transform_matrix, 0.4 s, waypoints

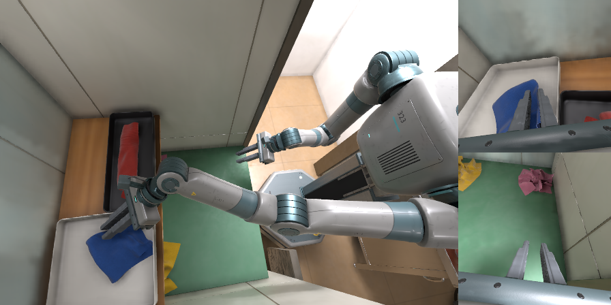R 513 -156 911, 66 -5 -75, -8 -100 0, 26. L 965 126 1173, 74 35 -58, 29 -94 -19, 16. Base. Camera 723 210 1850, -16 -38 -91, -98 14 12
right matrix: 0.745 -0.085 0.662 0.513 -0.066 -0.996 -0.054 -0.156 0.664 -0.003 -0.748 0.911; gripper: 0.026
left matrix: 0.608 0.294 0.738 0.965 0.026 -0.936 0.351 0.126 0.794 -0.194 -0.577 1.173; gripper: 0.016
base: 0.000 0.000 0.000

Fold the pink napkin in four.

right matrix: 0.745 -0.085 0.662 0.513 -0.066 -0.996 -0.054 -0.155 0.664 -0.003 -0.748 0.912
left matrix: 0.745 0.052 0.665 0.946 0.040 -0.999 0.033 0.173 0.666 0.002 -0.746 1.282
